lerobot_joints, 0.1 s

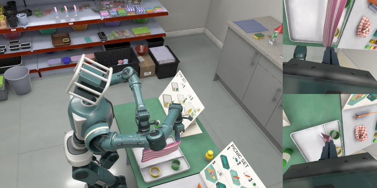R joints 117 34 -117 91 -82 95 -131, 501 -247 172, 1 -36 -93, 3 -93 36, 2. L joints 120 -18 -101 84 -61 54 -82, 296 -254 176, 1 -36 -93, 3 -93 36, 2. Torso joints 346. Base. Camera -42 -1071 1390, 25 70 -67, 95 -31 3
{"right_j1.pos": 116.7, "right_j2.pos": 33.9, "right_j3.pos": -116.6, "right_j4.pos": 90.7, "right_j5.pos": -81.7, "right_j6.pos": 95.3, "right_j7.pos": -131.3, "right_grip.pos": 2, "left_j1.pos": 119.8, "left_j2.pos": -18.2, "left_j3.pos": -101.2, "left_j4.pos": 83.8, "left_j5.pos": -61.1, "left_j6.pos": 53.6, "left_j7.pos": -82.0, "left_grip.pos": 2, "t1.pos": 346.0, "forward.pos": 0.0, "left.pos": 0.0, "turn_left.pos": 0.0}

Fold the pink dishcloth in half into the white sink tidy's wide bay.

{"right_j1.pos": 115.8, "right_j2.pos": 35.6, "right_j3.pos": -117.9, "right_j4.pos": 92.0, "right_j5.pos": -84.2, "right_j6.pos": 94.0, "right_j7.pos": -131.3, "right_grip.pos": 4, "left_j1.pos": 118.0, "left_j2.pos": -20.7, "left_j3.pos": -102.8, "left_j4.pos": 81.8, "left_j5.pos": -62.9, "left_j6.pos": 50.8, "left_j7.pos": -81.5, "left_grip.pos": 0, "t1.pos": 346.3, "forward.pos": -0.1, "left.pos": 0.1, "turn_left.pos": 0.0}
